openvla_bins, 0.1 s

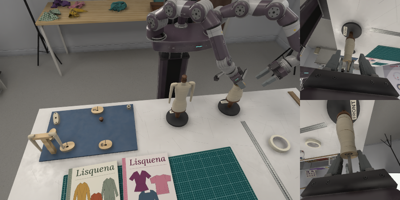R 527 -96 1128, 66 45 60, -12 -72 68, 46. L 649 -114 1132, -67 56 48, 13 73 -68, 57. Base. Camera 975, 1 -68 -73

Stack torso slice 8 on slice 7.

128 128 128 128 128 128 100 128 128 128 128 128 128 153 128 128 128
